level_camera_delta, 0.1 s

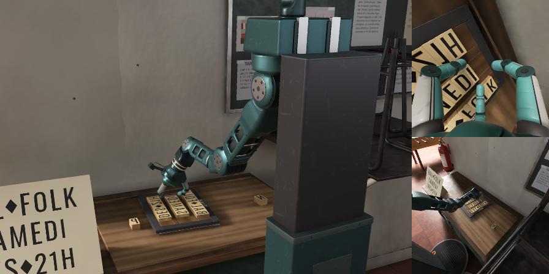R -138 695 1641, -20 79 58, 68 -32 66, 60, tips 0 -39 152, 29 17 151, -36 21 152. Base. Camera 765, 0 28 96, 100 -1 0

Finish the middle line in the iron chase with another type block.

R499476492500500500504t500497500i506504501m499500500 B500500500
